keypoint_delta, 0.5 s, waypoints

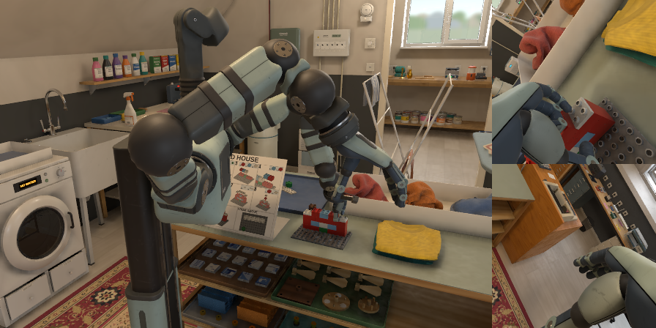R 197 260 599, 0 100 0, 99 0 -12, 81, tips 13 -10 103, 18 89 104, 3 90 105, -11 90 102. L 318 619 1236, 0 100 0, -49 0 -87, 29, tips 13 -11 90, 13 -68 92, 5 -37 62, -8 -34 55. Base. Camera 701, -1 31 95, 100 2 0

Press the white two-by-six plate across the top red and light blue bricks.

R499500500 L504461531499500501502500499t500500500i500500500m500500500r500500500 B500500500
